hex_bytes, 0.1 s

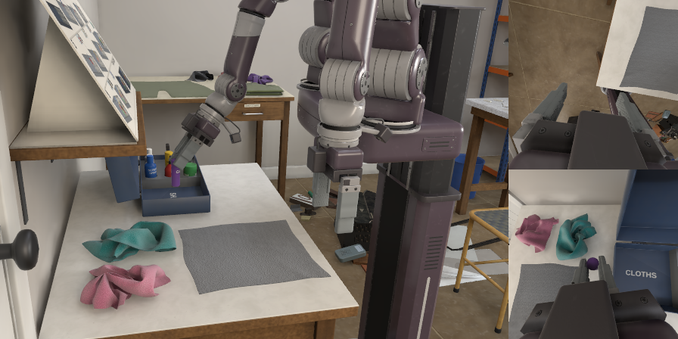R -175 406 1145, -56 77 -31, -47 2 88, 21. L 143 353 762, 0 100 0, -24 0 97, 94. Base. Camera 574, 1 35 94, 100 -3 0

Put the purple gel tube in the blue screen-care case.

7DC8F77D379580F888CAD800800800800800800000800800800
